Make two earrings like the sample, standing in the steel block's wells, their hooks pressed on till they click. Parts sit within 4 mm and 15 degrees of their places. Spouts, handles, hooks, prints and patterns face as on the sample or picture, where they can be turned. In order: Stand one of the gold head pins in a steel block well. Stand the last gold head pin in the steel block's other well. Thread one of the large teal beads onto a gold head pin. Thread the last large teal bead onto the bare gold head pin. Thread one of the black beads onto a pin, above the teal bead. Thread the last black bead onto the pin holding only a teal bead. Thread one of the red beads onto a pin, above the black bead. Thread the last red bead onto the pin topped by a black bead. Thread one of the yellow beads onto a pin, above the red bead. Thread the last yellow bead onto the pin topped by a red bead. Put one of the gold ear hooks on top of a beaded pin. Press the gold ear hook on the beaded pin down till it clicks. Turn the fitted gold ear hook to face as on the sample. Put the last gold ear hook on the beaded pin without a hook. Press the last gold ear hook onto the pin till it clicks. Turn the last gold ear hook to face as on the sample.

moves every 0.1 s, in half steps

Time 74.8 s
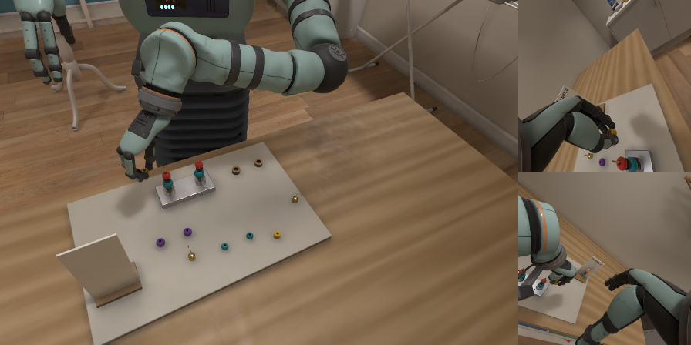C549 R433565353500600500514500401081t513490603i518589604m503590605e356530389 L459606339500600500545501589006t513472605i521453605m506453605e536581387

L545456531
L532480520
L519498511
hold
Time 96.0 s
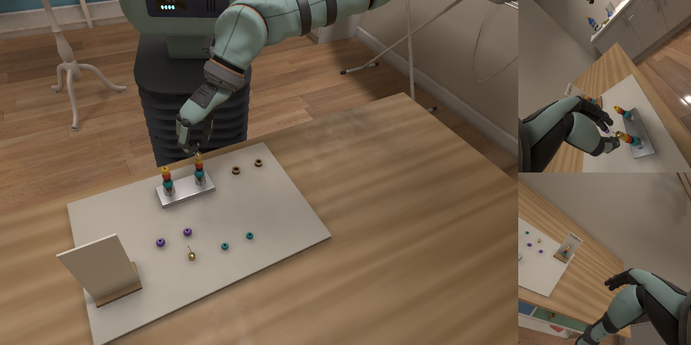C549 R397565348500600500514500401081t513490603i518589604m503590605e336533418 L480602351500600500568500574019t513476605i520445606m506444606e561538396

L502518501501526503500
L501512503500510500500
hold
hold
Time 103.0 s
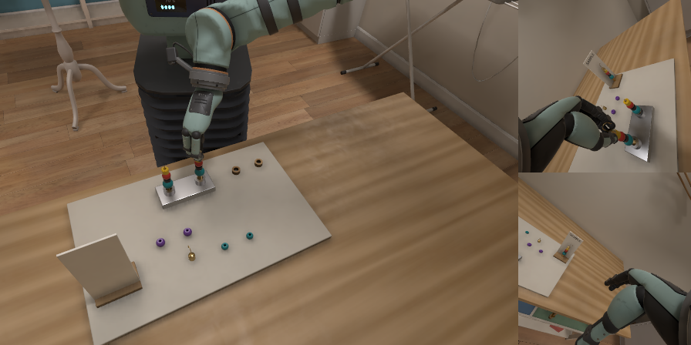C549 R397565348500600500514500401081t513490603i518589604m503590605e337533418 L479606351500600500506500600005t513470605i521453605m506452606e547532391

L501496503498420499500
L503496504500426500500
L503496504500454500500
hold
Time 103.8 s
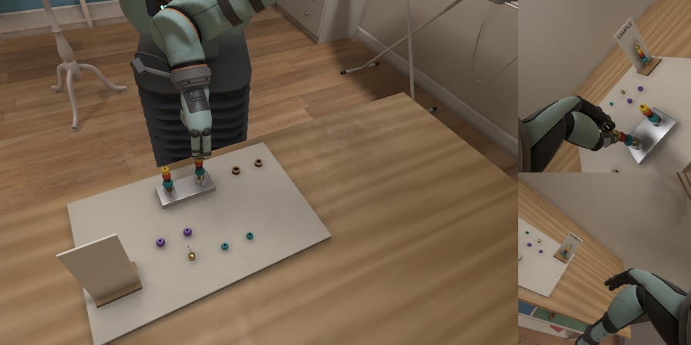C549 R397565348500600500514500401081t513490603i518589604m503590605e337533418 L479606351500600500457500590005t513470605i521453605m506452606e533526389

Lt501493498i499503500m499505498
L501500503t501489496i498505499m499507497
L501504503t501487496i498506498
L503506504i498507498m500507497
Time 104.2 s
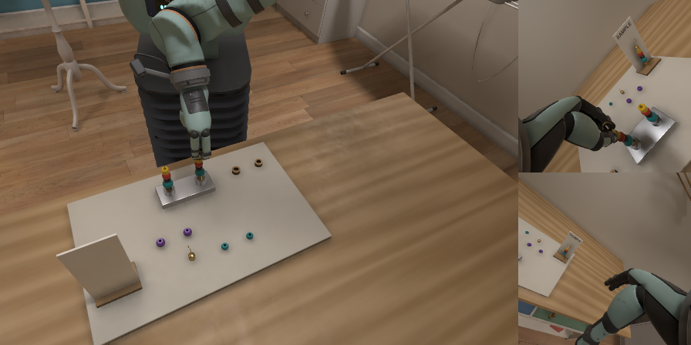C549 R397565348500600500514500401081t513490603i518589604m503590605e336533418 L479607351500600500457500590003t513469605i520453606m505453605e532527389

L503504504t501491497i499505498m500505497
Lt500497499i500501500m500502499
L501500503t500501500i500499500m500499500
Lt500501500i500498500
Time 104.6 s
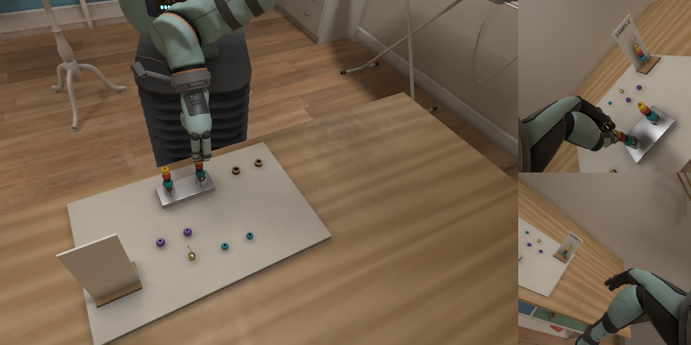C549 R397565348500600500514500401081t513490603i518589604m503590605e337533418 L479608351500600500457500590005t513470605i520453606m505452606e532527388

Lt500502500i500498500m500498500
Lt500502500i500497500m500497500
Lt500505500i500493500m500494500
L501496503t500506500i499493500m500493500
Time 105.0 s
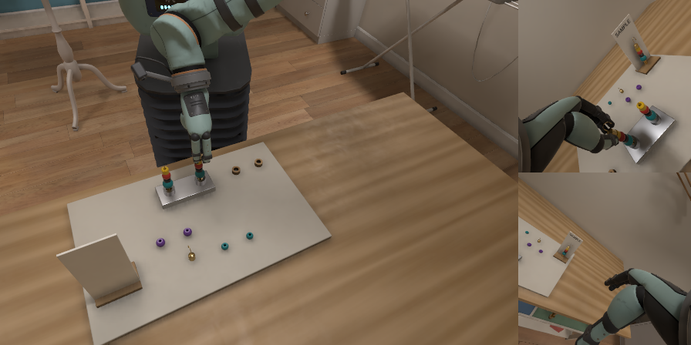C549 R397565348500600500514500401081t513490603i518589604m503590605e337533418 L479608351500600500457500590013t513474605i520448606m505448606e532528388

L501494503500502500500t500500499i500499500m500499500
L501480503500508500500t500504499i500496499m500496499
L502464501500514500500
L503452495500522500500m500497500
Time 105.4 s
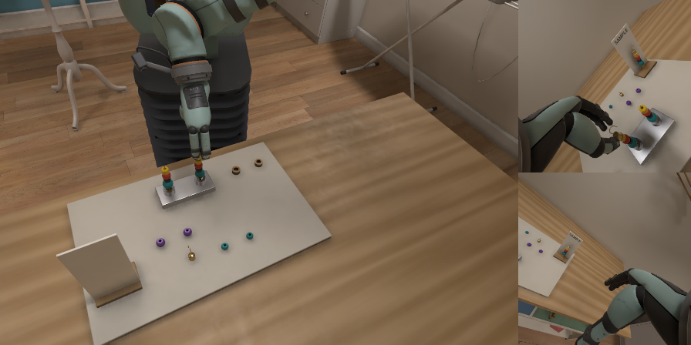C549 R397565348500600500514500401081t513490603i518589604m503590605e337533418 L479603350500600500465500594021t513478604i520444605m505443605e534526389

L502450486500530500500
L504472469500536500500
L503498453500538500500
L505520440500538500500
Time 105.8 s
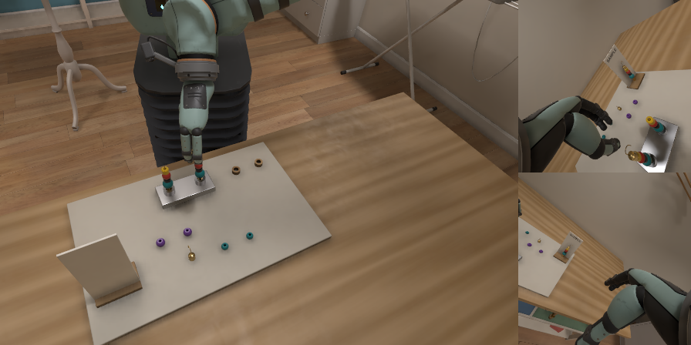C549 R397565348500600500514500401081t513490603i518589604m503590605e337533418 L479599342501600500491500600023t513479604i520443605m505443605e543529390

L504532433499536502500
L503540430499536502500
L504546428499538502500
L504550428497538501500e494568484
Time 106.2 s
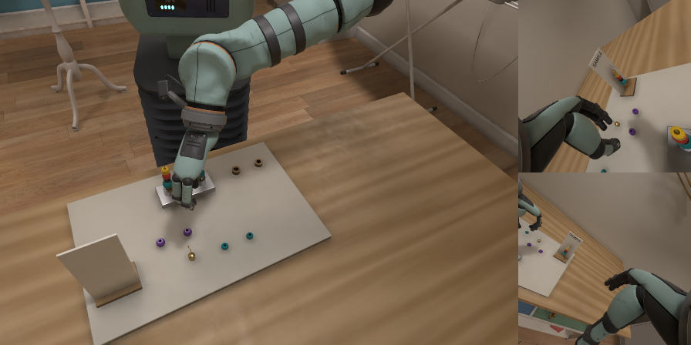C549 R397565348500600500514500401081t513490603i518589604m503590605e336533418 L479609326501600501520499598023t513479604i520443605m505443605e545543387

L504552428497536501500e483564485
L503550435499534502500e476564486
L502546445497532501500e476560490
L503536466497522501500
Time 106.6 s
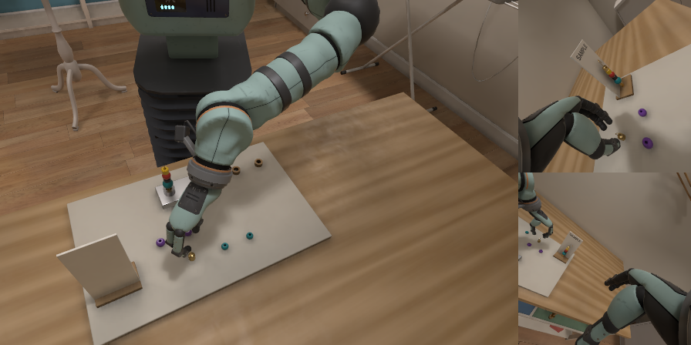C549 R397565348500600500514500401081t513490603i518589604m503590605e336533418 L480620312501600500543499590023t513479604i520443605m505443605e541556384

L501522485499512502500
L502510496499506502500
hold
hold
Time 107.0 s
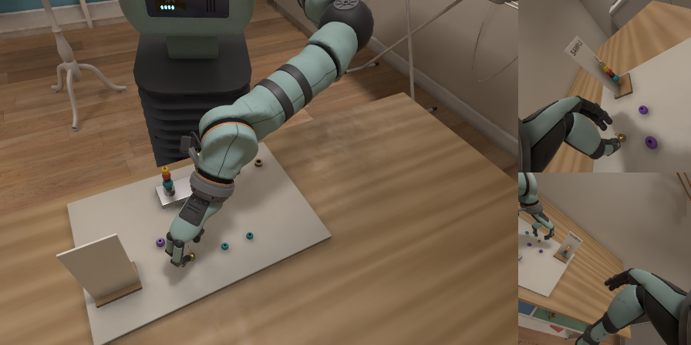C549 R397564348500600500514500401081t513490603i518589604m503590605e336533418 L480622310500600500547500588023t513479604i520443605m505443605e540560384

hold
hold
L501510503
L501522503t500496500i499501500m500503499
L500526504t500499501m500503500
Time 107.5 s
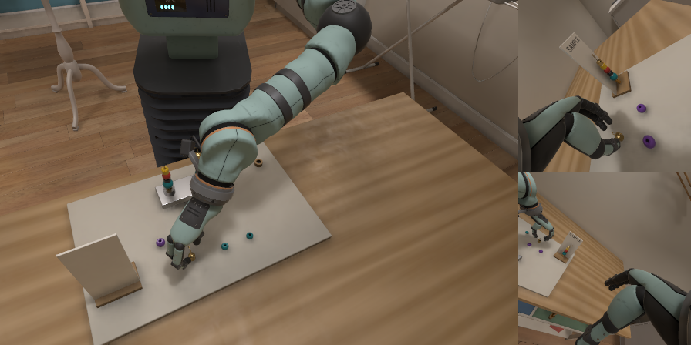C549 R397565348500600500514500401081t513490603i518589604m503590605e336533418 L480625310500600500547500588023t513478604i520443605m505443605e539562384

L502524505t500499500m500501500
L503516504t500497500i500502500m500502500
L501508503t500496500i501504500m500504500
L501502503m500505500
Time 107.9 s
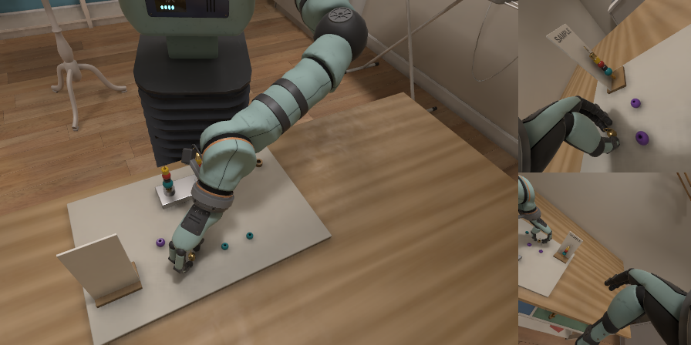C549 R397565348500600500514500401081t513490603i518589604m503590605e336533418 L480630311500600500547500588017t513475604i520445605m505446605e539564384

Lt499496500i500504500m500505500
Lt499496500i500504500m500505500
Lt500496500i500504500m500505500
Lt500496500i500504500m500505500
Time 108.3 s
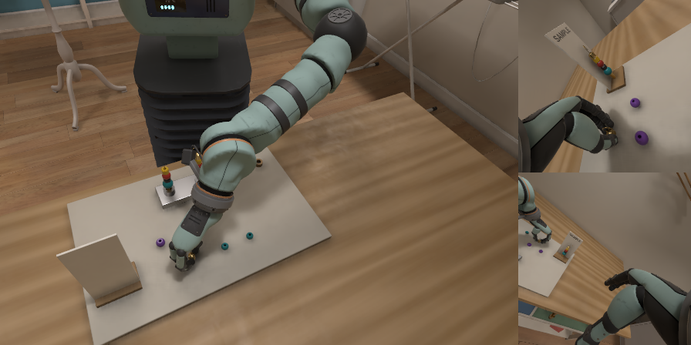C549 R397565348500600500514500401081t513490603i518589604m503590605e336533418 L480630311500600500547500588008t513471605i520450605m505452606e539564384

Lt500501500i500504500m500500499
Li500505500m500499499
Li500505500
L501494503
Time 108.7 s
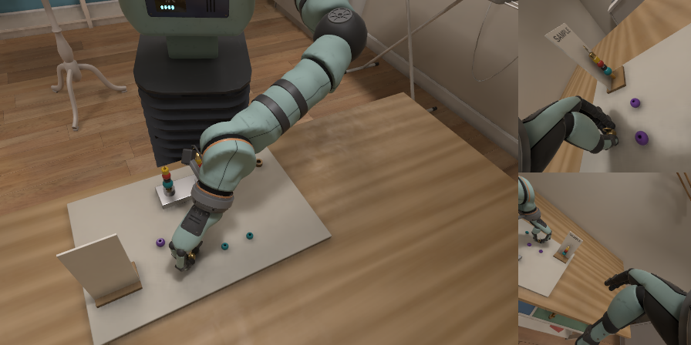C549 R397565348500600500514500401081t513490603i518589604m503590605e336533418 L480630311500600500547500588008t513473605i521454606m505451605e539564384

L502486505500494500500t500493498i499501499m500502499
L500474509500488500500t501492498i499499499
L492462525500478500500
L484452543500470500500t501495499i500501499
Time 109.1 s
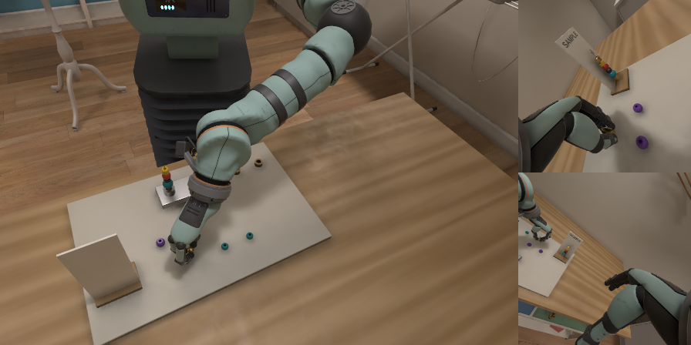C549 R397565348500600500514500401081t513490603i518589604m503590605e336533418 L479625313500600500538500592005t513470604i520453605m506451605e540560384

L476448555500466500500t500496499m500503499
L473448560500462500500t500497499e487442500
L472450562500462500500e478442500
L472450562500462500500t500496499i499502500
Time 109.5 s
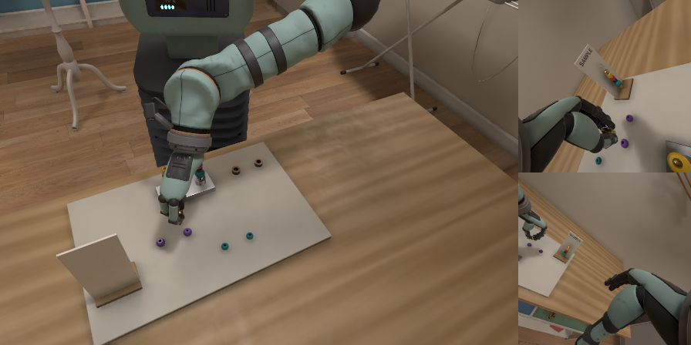C549 R397564348500600500514500401081t513490603i518589604m503590605e336533418 L473614325500600499512501599005t513470604i520454605m506451605e538547384

L472452562503462499500
L474454563503462499500
L476460559500464500500
L477468551501466498500
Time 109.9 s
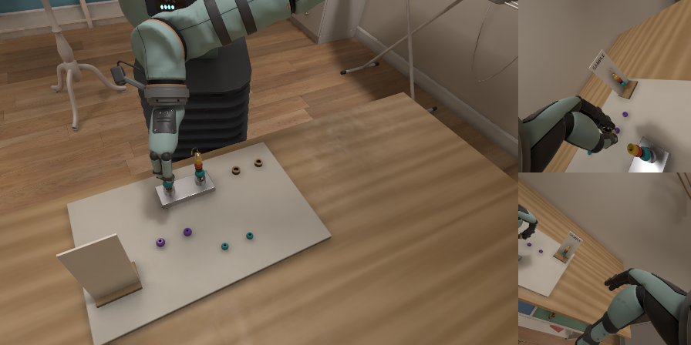C549 R397565348500600500514500401081t513490603i518589604m503590605e337533418 L467605338500600499483501599005t513471604i520454605m506451605e530535385

L484482537503474499500
L492494521502482501500
L497500510
hold
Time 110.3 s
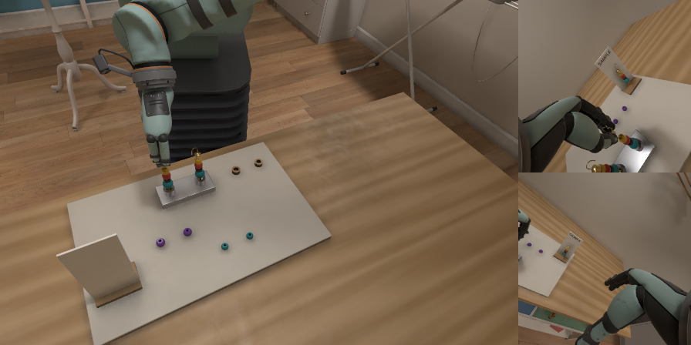C549 R397565348500600500514500401081t513490603i518589604m503590605e337533418 L464603343500600500469500595005t513471604i520454605m506451605e524531386

hold
hold
hold
L501504503
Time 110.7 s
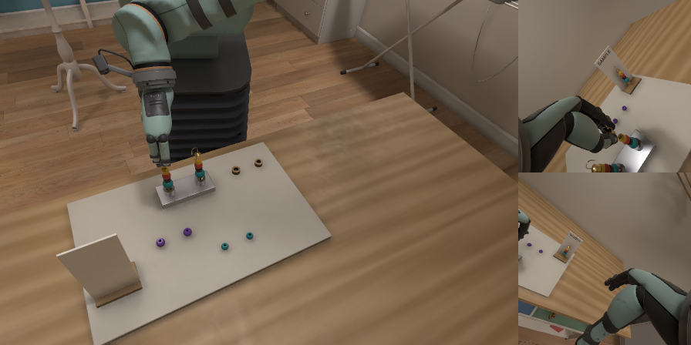C549 R397565348500600500514500401081t513490603i518589604m503590605e337533418 L464603343500600500469500595005t513471604i520454605m506451605e524531386

L501512503
L501512503
L501510503
L501510503
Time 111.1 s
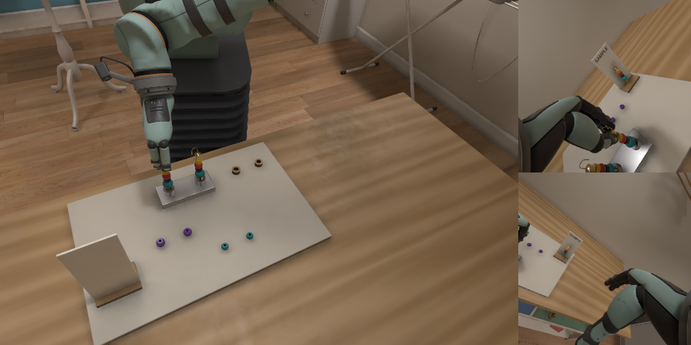C549 R397565348500600500514500401081t513490603i518589604m503590605e337533418 L464607343500600500469500595005t513471604i520454605m506451605e523533385

L501506503
hold
L503498504
hold
hold
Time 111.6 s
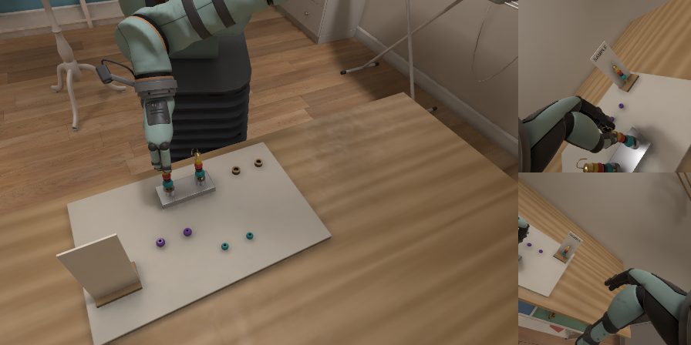C549 R397565348500600500514500401081t513490603i518589604m503590605e336533418 L464608343500600500469500595005t513471604i520454605m506451605e523533385

L501498503t499497499i500501499
Lt500499500i500501500m500501500
L502498501t500501500i500499500m500499500
Lt500501500i500498500m500498500
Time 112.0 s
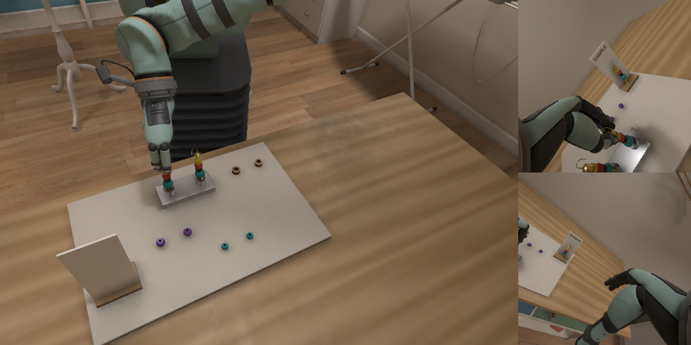C549 R397565348500600500514500401081t513490603i518589604m503590605e337533418 L464608343500600500469500595006t513471605i520454605m506451605e523534385

Lt500502500i500497500m500498500
Lt500503500i500497500m500497500
Lt500505500i500493500m500495500
L501496503500498500500t500504500
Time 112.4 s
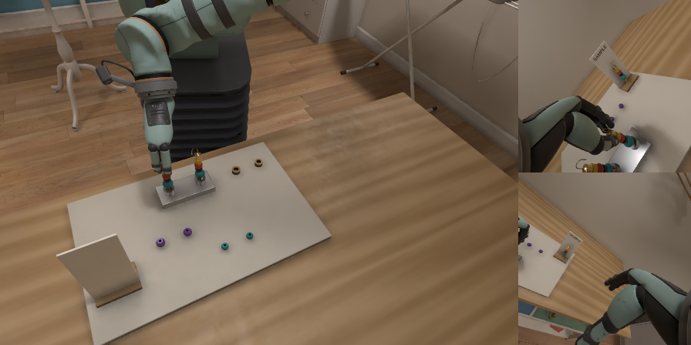C549 R397565348500600500514500401081t513490603i518589604m503590605e337533418 L464608343500600500469500595013t513474605i520450605m506448605e523534385

L503494504500492500500t500502500i500495500
L502490505500484500500
L500486504500476500500
L501484503500472500500
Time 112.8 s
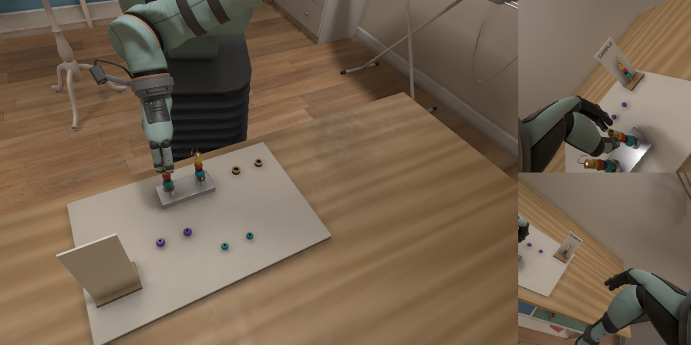C549 R397565348500600500514500401081t513490603i518589604m503590605e337533418 L464606343500600500459500591019t513476605i520445605m506445605e520532386

L502486505500476500500
L503488504498480499500
L503492504
L503496504500496500500
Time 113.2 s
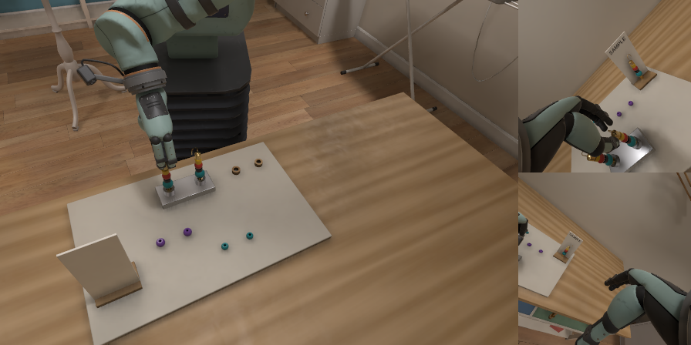C549 R397565348500600500514500401081t513490603i518589604m503590605e337533418 L464605344500600500446500584019t513476605i520445605m506445605e516529387

hold
L502496501
hold
hold
Lt500496500i500503500m500503500
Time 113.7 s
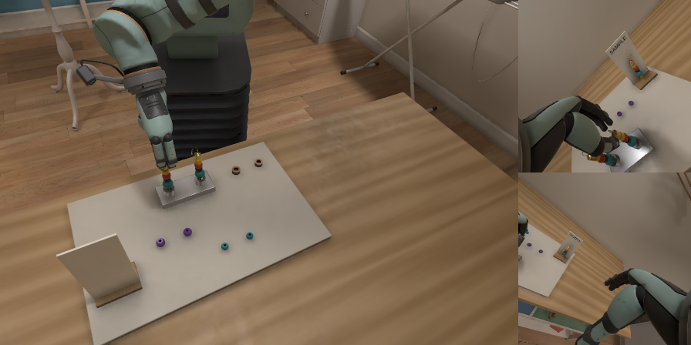C549 R397565348500600500514500401081t513490603i518589604m503590605e337533418 L464604343500600500445500584019t513476605i520445605m506445605e516529387

Lt500494500i500505500m500505500
Lt500494500
Lt500494500i500505500m500505500
Lt500495500i500505500m500505500
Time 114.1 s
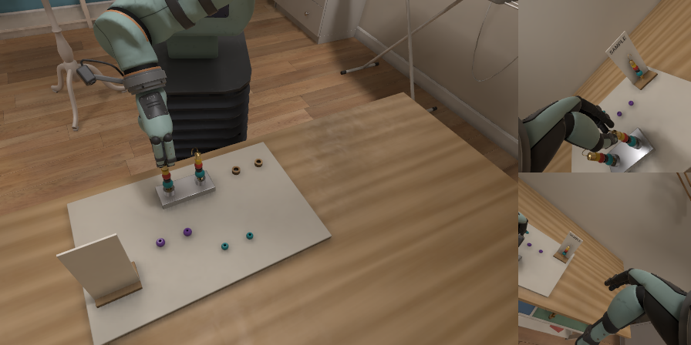C549 R397565348500600500514500401081t513490603i518589604m503590605e337533418 L464604343500600500445500584007t513470605i520451605m506450605e516529387

Lt500495500i500505500m500505500
Lt500495500i500505500m500505500
Lt500495500i500505500m500506500
Lt500495498i499503499m499503499
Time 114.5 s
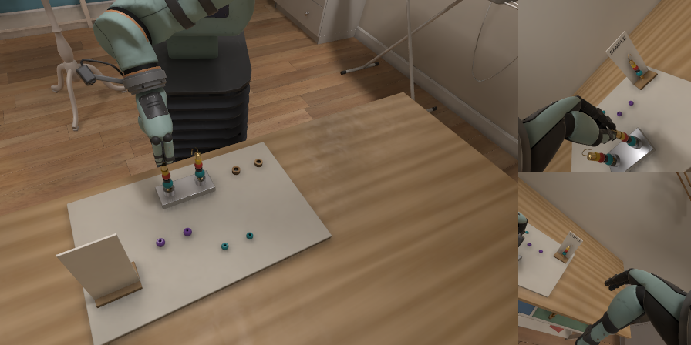C549 R397565348500600500514500401081t513490603i518589604m503590605e337533418 L464604343500600500445500584000t513465605i520456606m506456606e516529387

L502498501t500495498i499503499m499503499
Li499503499
L503498504t500495499m500503499
L503500504t500496499
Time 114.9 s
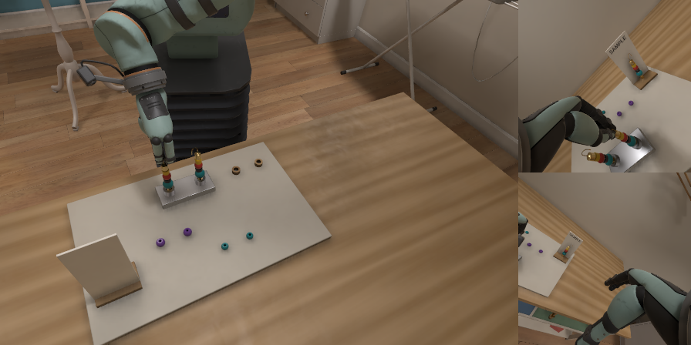C549 R397565348500600500514500401081t513490603i518589604m503590605e337533418 L464605343500600500445500584000t513463604i520458605m505457605e516529387

L501500503
L501502503
L501506503
L501510503
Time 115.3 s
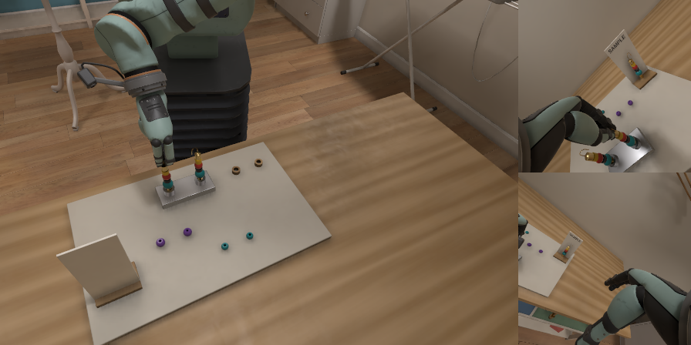C549 R397564348500600500514500401081t513490603i518589604m503590605e337533418 L464606343500600500445500584000t512464604i520458605m505457605e515530386

L503514504
L503518504
L503520504
L504524502
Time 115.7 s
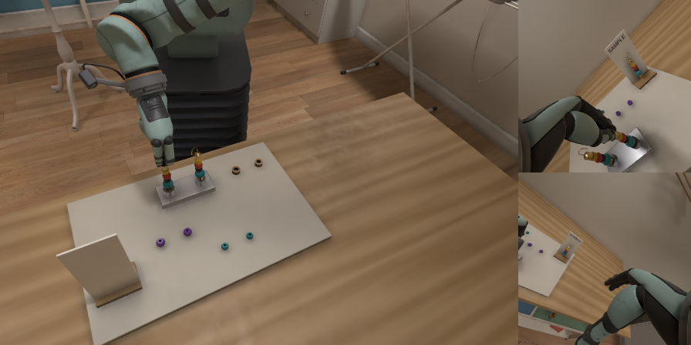C549 R397564349500600500514500401081t513490603i518589604m503590605e337533418 L464606343500600499445501584000t512465605i519460605m505459604e515530386

L502526501
hold
L503518504
L505510504
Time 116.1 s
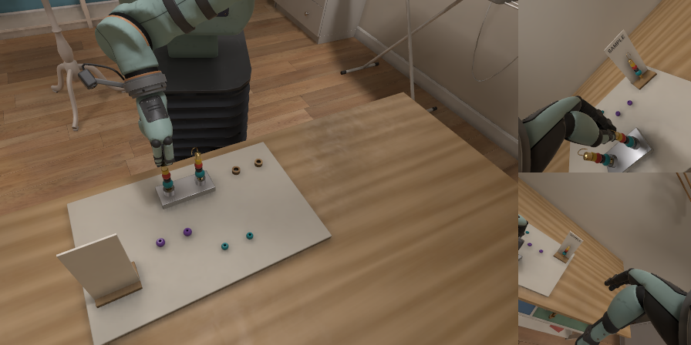C549 R397565348500600500514500401081t513490603i518589604m503590605e337533418 L464606343500600499445501584000t512466605i519460604m505459604e515531386

L504502502
L503494504
L503492504t501499499i501496500m500497500
L503490504t501508500i502488501m500490500
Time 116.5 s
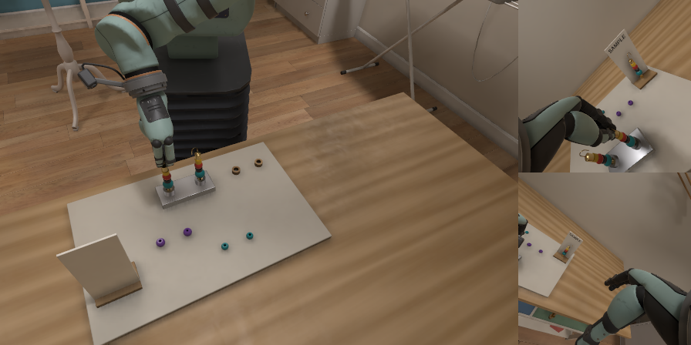C549 R397565348500600500514500401081t513490603i518589604m503590605e337533418 L465606343500600500445500584000t512464604i520457605m505456605e516530386

L503490504t500514500i501488500m500486500
L504492502500506500500t500514500i500487500m500487500
L503494499500536500500
L502496501500568500500
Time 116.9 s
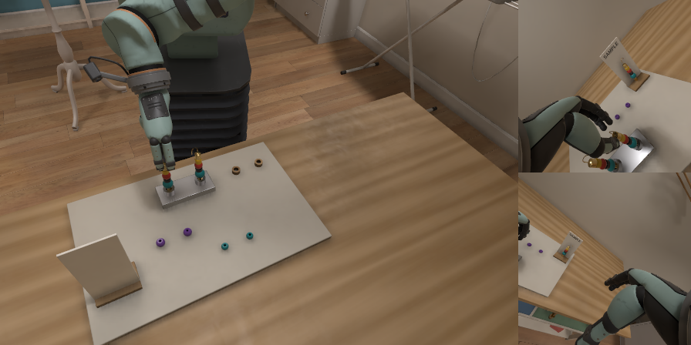C549 R396565348500600500514500401081t513490603i518589604m503590605e337533418 L464604343500600500462500593022t513478604i520443605m505443605e519530386

L504498502500584500500
L504498502499588502500
L503498504501584503500
L501496503500574500500
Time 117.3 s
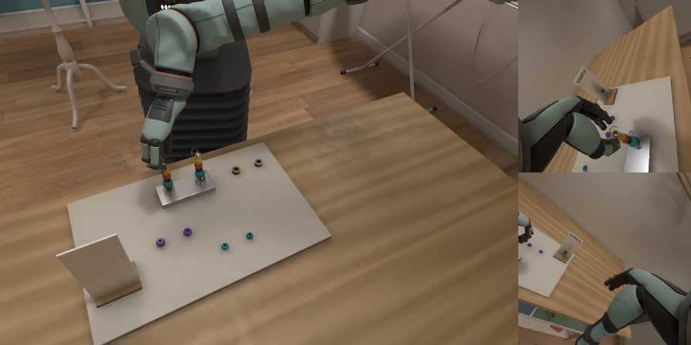C549 R397564348500600500514500401081t513490603i518589604m503590605e337533418 L465605343501600500525500597024t513479604i520442605m505442605e538538386

L500496500499544502500
L501498503499516502500
L501498503
hold
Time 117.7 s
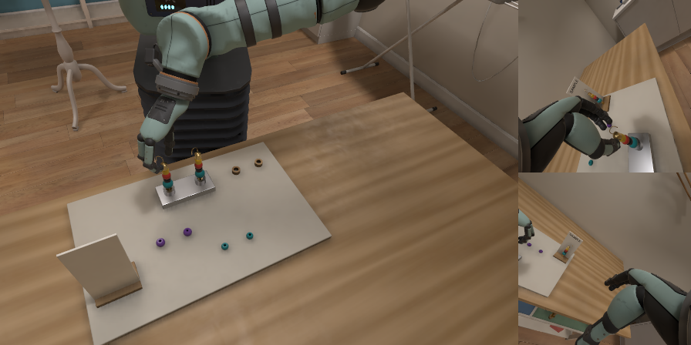C549 R396565348500600500514500401081t513490603i518589604m503590605e336533418 L465604343500600499538500592024t513479604i520442605m505442605e543541387

hold
hold
L503504504t500499500i500502500m500501500
L502510505t500496500
L500512504t500498500
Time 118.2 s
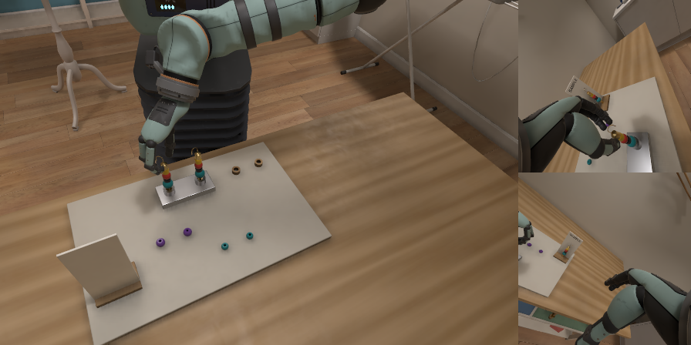C549 R397565348500600500514500401081t513490603i518589604m503590605e336533418 L465606343500600500538500593022t513478604i520444605m505443605e543542386

L501512503
L502508501t500497500i499502500m500502500
L504504502i500504500m500504500
L503500504t500496500i500504500
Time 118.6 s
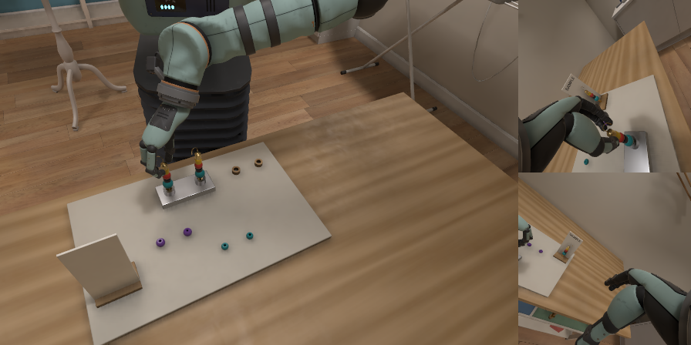C549 R397565348500600500514500401081t513490603i518589604m503590605e336533418 L465608343500600500538500593017t513475604i520446605m505445605e543544386

Lt500497500i500504500m500504500
Lt500497500i500505500m500504500
Lt500497500i500505500m500504500
Lt500497500i500505500m500504500
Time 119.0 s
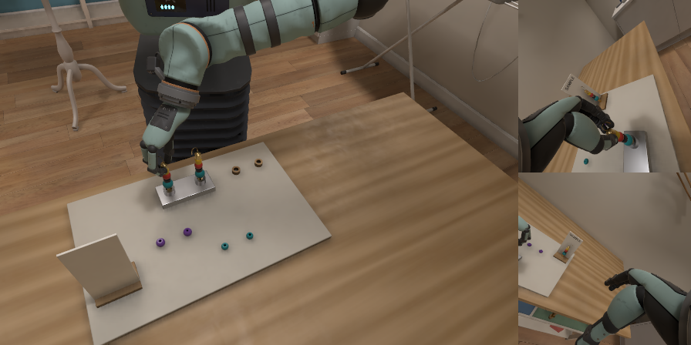C549 R397565348500600500514500401081t513490603i518589604m503590605e336533418 L465608343500600500538500593009t513471604i520451605m505449605e543544386

Lt500496500i500505500m500504500
L502496501t500501500i500505500m500504500
L502492501500496500500t500497499i499501499m500501499
L502488501500484500500t500496498
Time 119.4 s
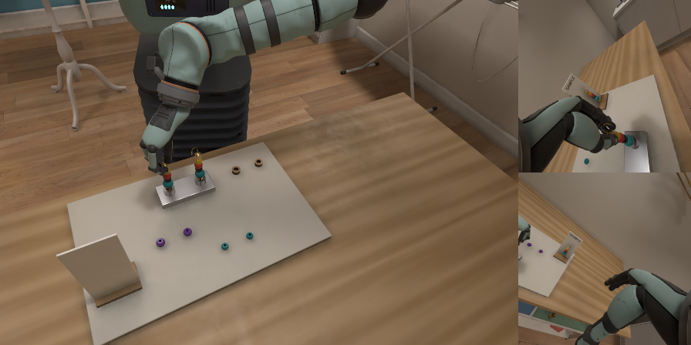C549 R397565348500600500514500401081t513490603i518589604m503590605e336533418 L465608343500600500537500593006t513472605i520455606m505452605e542543386

L501486503500470500500t500492498i499501499m500502499
L501490503500454500500e458470495
L501494503500444500500t500495499i500503499
L501496503500440500500
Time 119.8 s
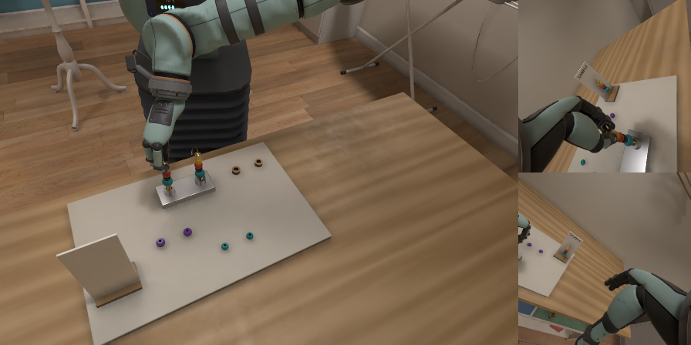C549 R397565348500600500514500401081t513490603i518589604m503590605e336534418 L465607343500600500505500600005t513470604i520453605m506451605e535538385

L501496503500440500500
L501496503498440499500
L503496504498444499500
L501496503500466500500
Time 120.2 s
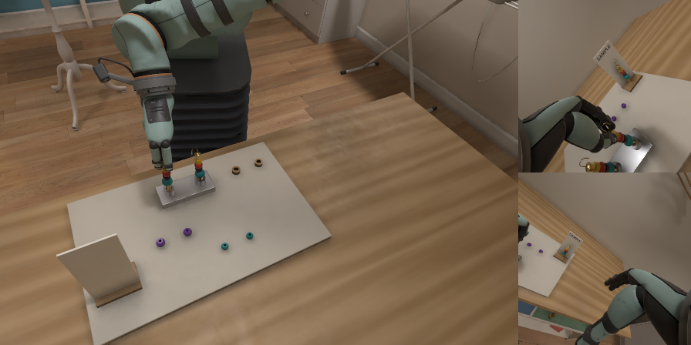C549 R397565348500600500514500401081t513490603i518589604m503590605e337534418 L465606343500600500461500592005t513470604i520454605m506451605e522532385

hold
L503498504
hold
hold
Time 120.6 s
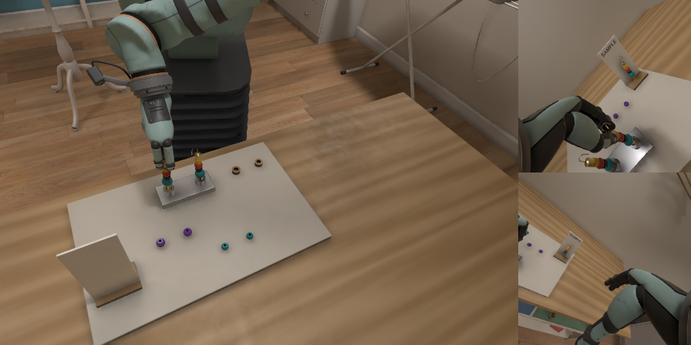C549 R397565348500600500514500401081t513490603i518589604m503590605e337534418 L465606343500600500457500590005t513470604i520454605m506451605e520532385

hold
L499500502t501493498m500504498
L500504500500502500500t502489497i499505499m499506497
L502504501500504500500t502488496
